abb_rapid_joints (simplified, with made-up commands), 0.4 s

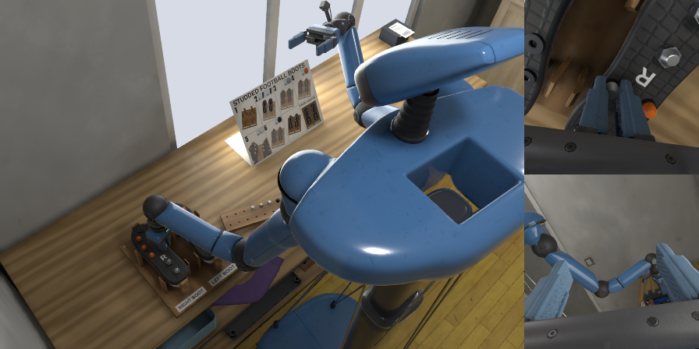R joints 17 47 80 117 -110 148, 565 -165 1445, -26 96 13, 93 29 -24, 94. L joints 29 16 85 0 -101 0, 478 436 934, 0 0 -100, -48 87 0, 14. Torso joints 809. Base. Camera -356 683 2388, 49 -38 -79, -57 -82 4
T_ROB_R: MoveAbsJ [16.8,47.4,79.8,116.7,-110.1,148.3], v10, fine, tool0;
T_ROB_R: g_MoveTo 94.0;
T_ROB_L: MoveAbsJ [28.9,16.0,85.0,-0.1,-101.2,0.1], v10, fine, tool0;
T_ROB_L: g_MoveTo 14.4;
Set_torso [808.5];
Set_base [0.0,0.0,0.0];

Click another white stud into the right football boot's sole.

T_ROB_L: MoveAbsJ [28.8,16.1,85.1,-0.2,-101.2,0.1], v10, fine, tool0;
T_ROB_L: g_MoveTo 0.0;
Set_base [-0.1,-0.3,0.0];
